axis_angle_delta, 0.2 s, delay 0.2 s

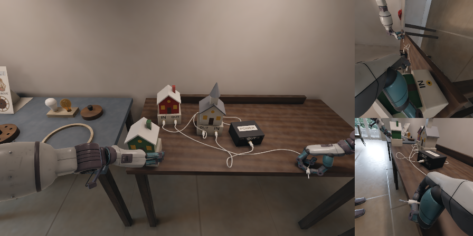R 536 -645 -1, -30 28 -91, 67 74 1, 1, tips 24 41 133, 28 70 135, 9 56 81. L 616 119 90, 73 -12 -67, 16 99 0, 119, tips 21 36 139, 30 -151 139, 6 -152 140. Base. Camera 134 -6 702, 76 -6 -64, -8 -100 0

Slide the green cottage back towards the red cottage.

right position: 0.0 0.0 -0.1; rotation: -0.02 -0.02 -1.00 0.5; gripper: 0.0; thumb: 0.0 0.4 -0.1; index: 0.1 -0.3 -0.2; middle: 0.0 0.0 0.0
left position: 2.1 -0.7 -2.0; thumb: 0.0 0.0 0.0; index: 0.0 0.0 0.0; middle: 0.0 0.0 0.0
base: 0.0 0.0 0.0
